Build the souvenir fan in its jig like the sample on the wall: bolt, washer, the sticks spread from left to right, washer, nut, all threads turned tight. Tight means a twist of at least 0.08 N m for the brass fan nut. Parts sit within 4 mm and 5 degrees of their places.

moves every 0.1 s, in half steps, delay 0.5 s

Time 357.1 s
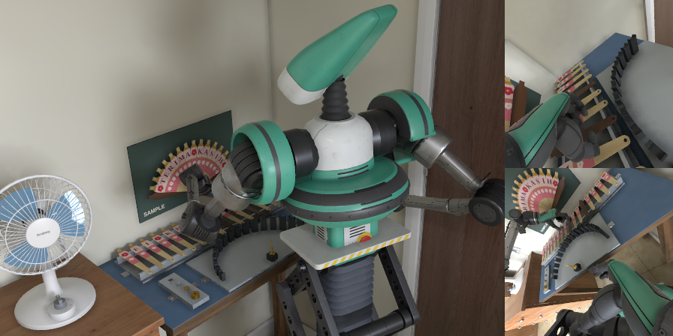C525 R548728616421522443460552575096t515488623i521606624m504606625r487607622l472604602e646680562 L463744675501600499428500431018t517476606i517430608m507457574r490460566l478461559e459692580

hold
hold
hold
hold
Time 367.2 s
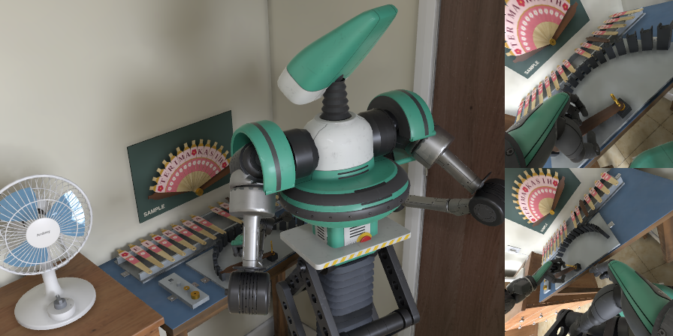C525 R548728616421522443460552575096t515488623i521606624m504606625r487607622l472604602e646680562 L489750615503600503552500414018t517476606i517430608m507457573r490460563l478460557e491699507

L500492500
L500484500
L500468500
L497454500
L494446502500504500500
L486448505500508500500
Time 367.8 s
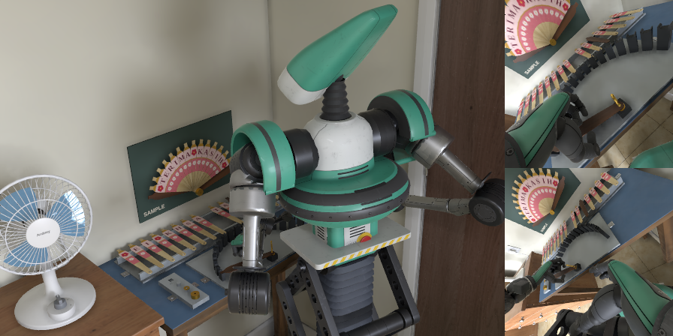C525 R548728616421522443460552575096t515488623i521606624m504606625r487607622l472604602e646680562 L489749615503600503552500414018t517476606i517430608m507457574r490460566l479461559e491699507

L472462509500518500500
L457476513500526500500
L447490516500534500500
L439498516500536500500
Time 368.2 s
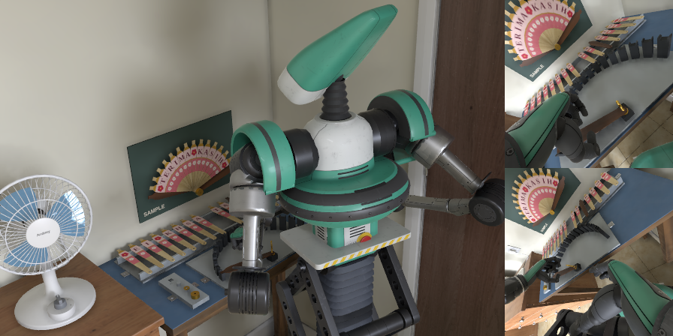C525 R548728616421522443460552575096t515488623i521606624m504606625r487607622l472604602e646680562 L489741615503600503551501414018t517476606i517430608m507457574r490460566l479461559e490699507

L438502518500538500500
L438504518501540502500e406460512
L438504518501540502500
L438502518502538499500
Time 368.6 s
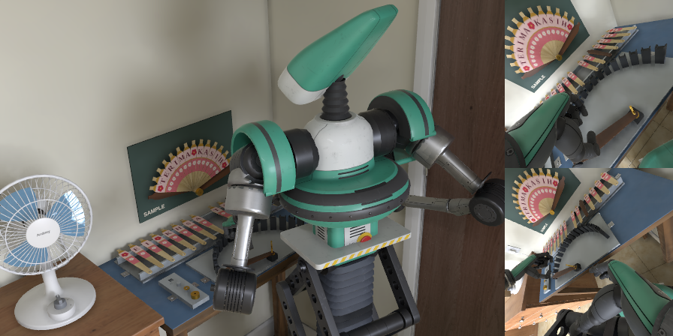C525 R548728616421522443460552575096t515488623i521606624m504606625r487607622l472604602e646680562 L481735617503600502535501406018t517476606i517430608m507457574r490460566l479461559e478698509

L438502518502538499500
L438502518500538500500
L441502518500540500500
L441502518500540500500
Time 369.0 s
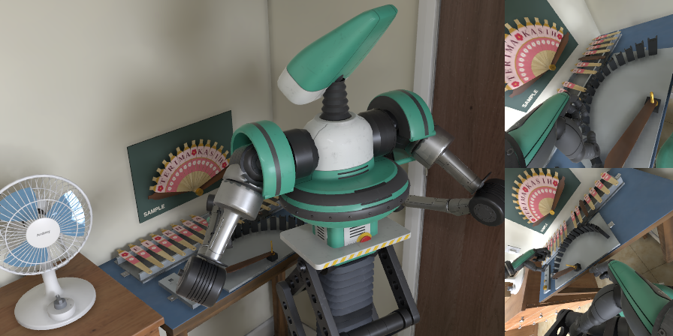C525 R548728616421522443460552575096t515488623i521606624m504606625r487607622l472604602e646680562 L469735621502600501507501400018t517476606i517430608m507457574r490460566l479461559e459690512

L441504518503540500500
L439504519503540500500
L441502518501540502500
L441502518500540500500
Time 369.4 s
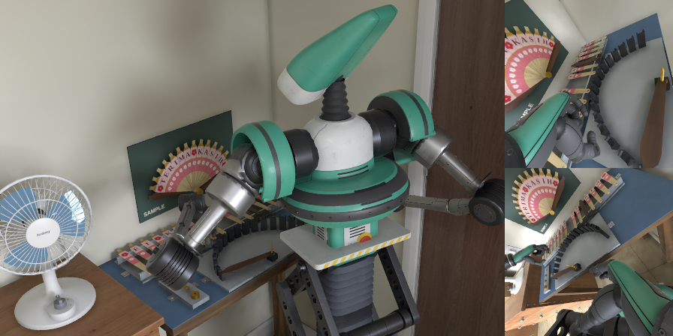C525 R548728616421522443460552575096t515488623i521606624m504606625r487607622l472604602e646680562 L456736625502600500480500402018t517476606i517430608m507457574r490460566l479461559e446681518

L441504518500538500500
L442508520501538502500
L446518522501532502500
L450528526501524502500
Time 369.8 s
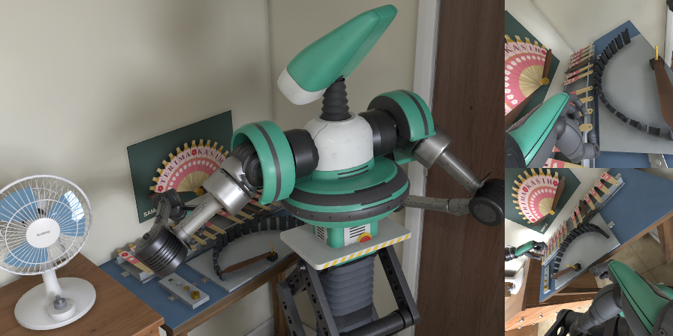C525 R548728616421522443460552575096t515488623i521606624m504606625r487607622l472604602e646680562 L443736629501600500453501412018t517476606i517430608m507457574r490460566l479461559e440680527

L458536530498516501500
L463538531
L471532528
L479522521501500502500
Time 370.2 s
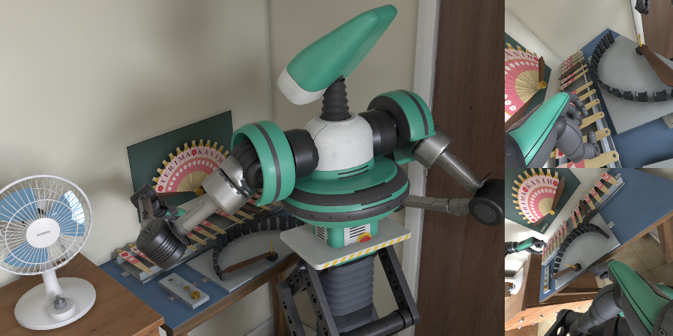C525 R548728616421522443460552575096t515488623i521606624m504606625r487607622l472604602e646680562 L431738633501600500432501427018t517476606i517430608m507457574r490460566l479461559e439682540

L485510514
L492504509
hold
hold
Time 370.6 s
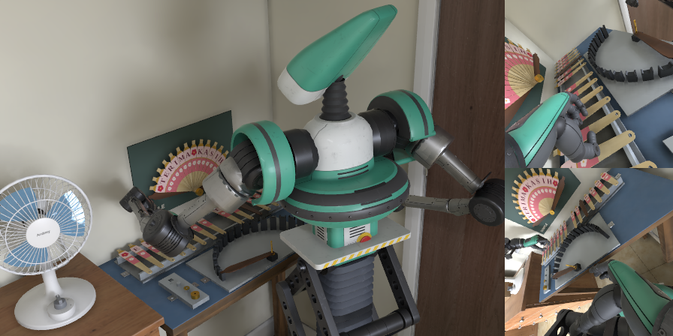C525 R548728617421522443460552575096t515488623i521606624m504606625r487607622l472604602e646680562 L423745640501600499427500432018t517476606i517430608m507457574r490460566l479461559e441684554

hold
hold
hold
L500504497
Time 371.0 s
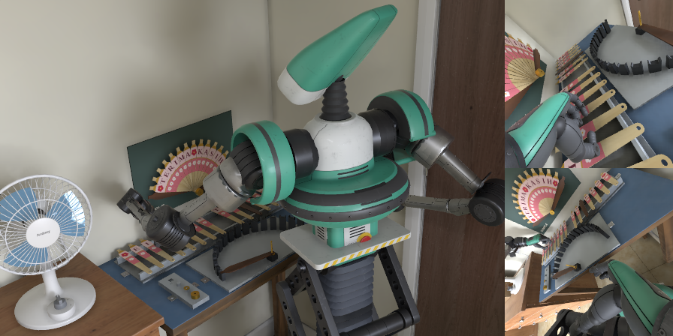C525 R548728616421522443460552575096t515488623i521606624m504606625r487607622l472604602e646680562 L421746642500600500427500432018t517476606i517430608m507457574r490460566l479461559e441684558

L502508496
L503514498
L503518498
L503518498
L500512497
hold
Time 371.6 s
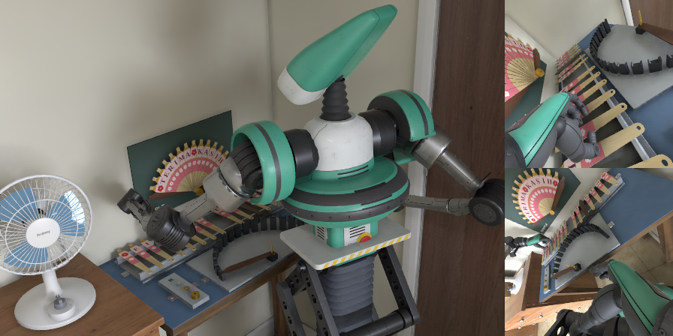C525 R548728616421522443460552575096t515488623i521606624m504606625r487607622l472604602e646680562 L421747642500600500427500432018t517476606i517430608m507457574r490460566l479461559e441684557

L500502500
Lt501497500i501503499
Lt501495500i501506500
hold
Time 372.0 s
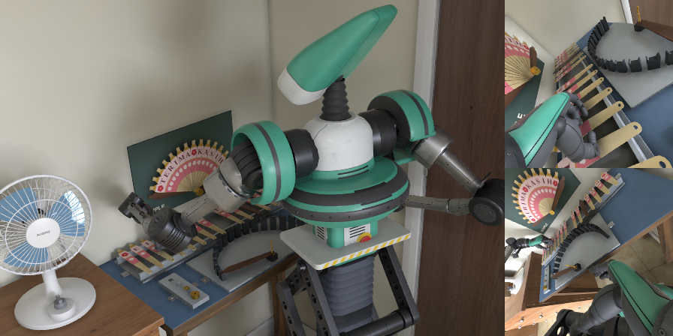C525 R548728616421522443460552575096t515488623i521606624m504606625r487607622l472604602e646680562 L421750641500600500427500432018t517476606i517430608m507457574r490460566l479461559e442685557

Li500505500
Lt500498500i500505500
Lt500498500i501505500
Lt499502499i500501499
Lt500499499i501502498m500500499r500500499l500500499
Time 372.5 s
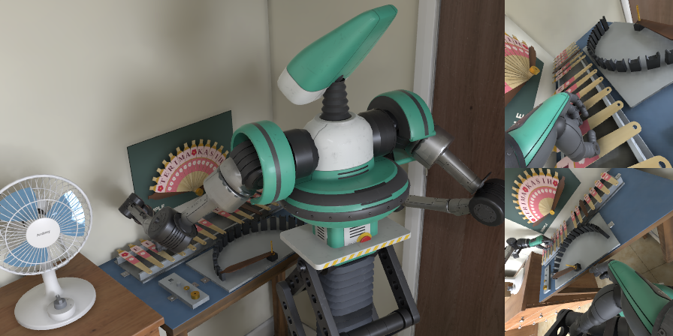C525 R548728616421522443460552575096t515488623i521606624m504606625r487607622l472604602e646680562 L421750641500600500427500432012t518472606i518435608m507457574r490460566l479461559e442685557

Lm500500497r500500497l500500498
Lt500497499i500502499l500500497
Lt500498499i500503499m500500497r500500497
Lm500500497r500499498l500499498
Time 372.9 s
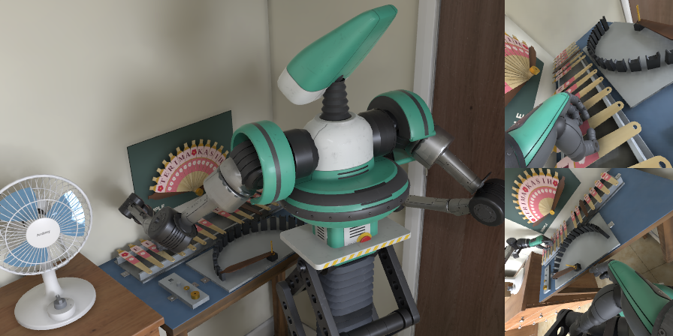C525 R548728616421522443460552575096t515488623i521606624m504606625r487607622l472604602e646680562 L421750641500600500427500432009t518472607i518438609m507457574r490460566l479461559e442685557

hold
L500500500
L500494500
L500484500
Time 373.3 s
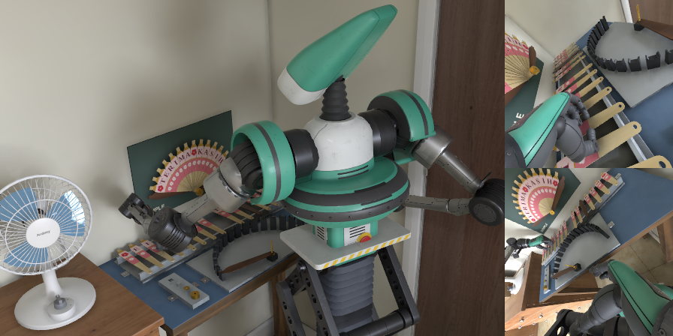C525 R548728616421522443460552575096t515488623i521606624m504606625r487607622l472604602e646680562 L421750641500600500427500432009t518471607i518437608m507457571r490460563l479461557e442685557

L500468500
L500454500
L506446498500498500500
L512446496500494500500
